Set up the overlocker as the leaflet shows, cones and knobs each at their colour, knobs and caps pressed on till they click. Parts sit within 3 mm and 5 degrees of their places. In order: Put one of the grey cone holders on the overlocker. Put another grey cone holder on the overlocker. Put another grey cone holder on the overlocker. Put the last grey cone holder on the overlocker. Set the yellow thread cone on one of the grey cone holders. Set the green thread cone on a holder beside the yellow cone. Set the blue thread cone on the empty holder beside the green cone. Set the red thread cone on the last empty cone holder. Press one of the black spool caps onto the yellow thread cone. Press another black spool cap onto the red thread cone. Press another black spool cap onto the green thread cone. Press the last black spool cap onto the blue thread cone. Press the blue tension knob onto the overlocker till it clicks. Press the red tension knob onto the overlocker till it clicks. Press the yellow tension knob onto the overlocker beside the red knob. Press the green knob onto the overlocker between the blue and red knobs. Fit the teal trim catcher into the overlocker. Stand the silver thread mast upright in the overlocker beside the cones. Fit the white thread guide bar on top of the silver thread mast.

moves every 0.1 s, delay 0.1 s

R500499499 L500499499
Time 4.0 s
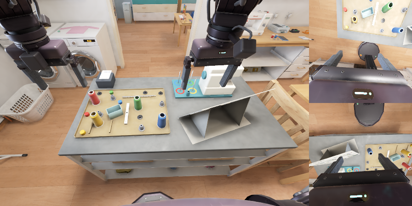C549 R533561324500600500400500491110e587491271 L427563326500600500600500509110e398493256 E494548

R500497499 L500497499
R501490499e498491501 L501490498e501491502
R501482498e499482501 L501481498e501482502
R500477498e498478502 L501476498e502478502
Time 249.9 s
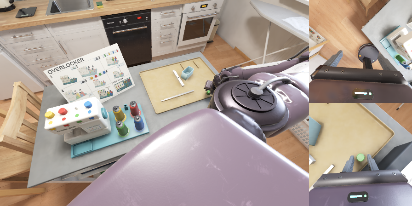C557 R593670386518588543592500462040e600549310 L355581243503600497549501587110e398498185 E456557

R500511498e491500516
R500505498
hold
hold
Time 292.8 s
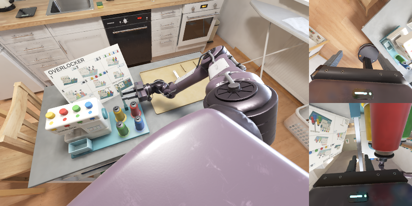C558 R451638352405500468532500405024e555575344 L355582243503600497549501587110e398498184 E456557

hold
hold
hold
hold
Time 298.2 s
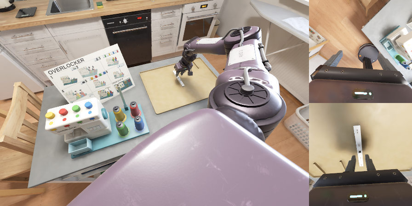C558 R543667421491597524406500467029e567558343 L355582243503600497549501587110e398498184 E456557

R501519498
R501516499
R500510499
R500504498
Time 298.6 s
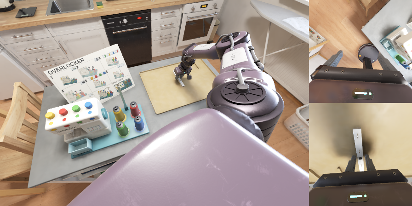C558 R543675421491597524406500467029e563562344 L355582243503600497549501587110e398498184 E456557

hold
R500499498
R500499498501500500471
hold
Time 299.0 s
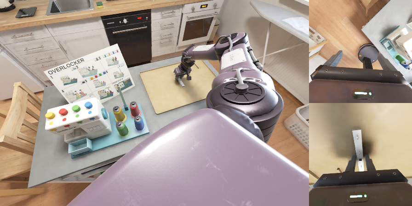C558 R543676421491597524406500467029e562563344 L355582243503600497549501587110e398498184 E456557

hold
hold
hold
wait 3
R496488498500498500500
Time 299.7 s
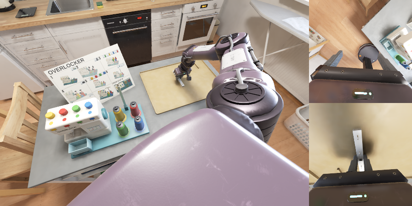C558 R543676421491596525406500467017e563563344 L355582243503600497549501587110e398498184 E456557

R490478496500496500500
R478471492500491500500
R465468488500487500500
R458468487500484500500
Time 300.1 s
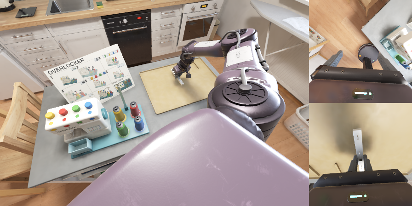C558 R538669419489596524409500460017e566559343 L355582243503600497549501587110e398498184 E456557

R456471486500483500500e495489505
R455473485500483500500
R455473484500483499500
R456473482499483500500
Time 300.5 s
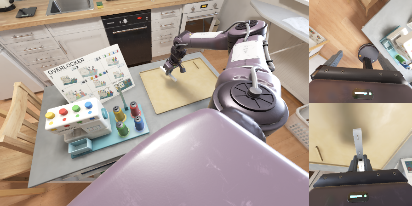C558 R519656414484596521422500438017e567553344 L355582243503600497549501587110e398498184 E456557

R456472481499482500500
R458472479500482500500
R459472476500482500500
R461472474500482500500
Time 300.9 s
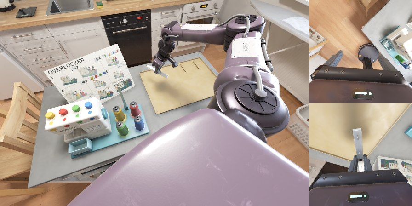C558 R499644406479597515441500419017e563551346 L355582243503600497549501587110e398498184 E456557

R462471472500482500500e486490505
R464472469500482500500e485488505
R466472467500482500500
R469472465500482500500
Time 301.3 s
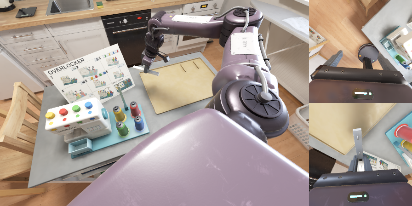C558 R482632394476597509466500406017e559547347 L355582243503600497549501587110e398498184 E456557

R471473463499482500500
R473473461499482500500
R475473459500483500500
R475473459500483500500e484487503
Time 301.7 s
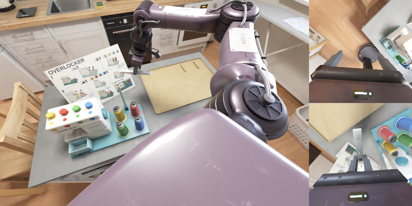C558 R469620379474597502493500400017e554543349 L355582243503600497549501587110e398498184 E456557

R476474458500483500500e480481502
R477476459500483500500e479482502
R479480462499484500500e478482501
R484491471499488500500e481485500
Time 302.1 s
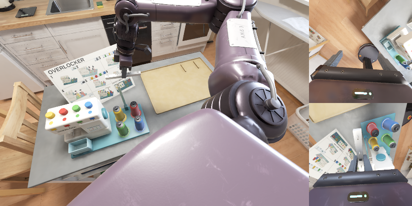C558 R458608361475597496519501402017e548536350 L355582243503600497549501587110e399498184 E456557

R490500482500492500500e485492500
R496502491
hold
hold
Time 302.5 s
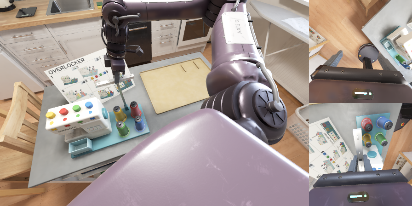C557 R452607352476597492532500405017e543532350 L355582243503600497549501587110e399498184 E456557

hold
hold
hold
hold
R502500500
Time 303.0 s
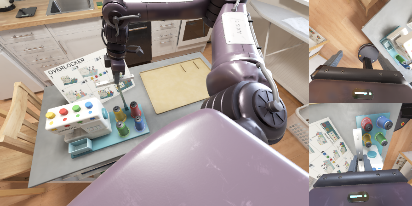C558 R452607352476597492532500405017e543532350 L355582243503600497549501587110e399498184 E456557

hold
hold
hold
R501500499
R501502499
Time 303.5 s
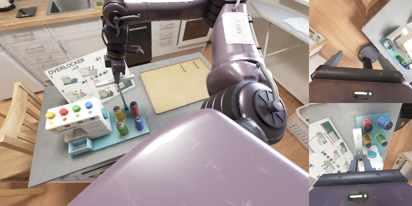C558 R452607352476597492532500405017e543532350 L355582243503600497549501587110e398498184 E456557

R501504500
R502504500
R502504500
R502504499
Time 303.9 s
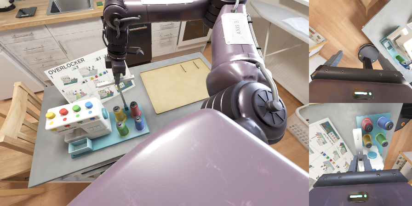C558 R452608352476597492532500405017e543533350 L355582243503600497549501587110e399498184 E456557

R501504499
R501504499
R501503499
hold
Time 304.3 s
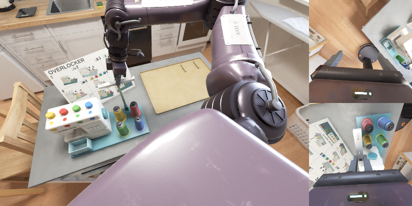C558 R453611352476597492532500405017e543534350 L355582243503600497549501587110e399498184 E456557

hold
hold
R501504500
R501508499
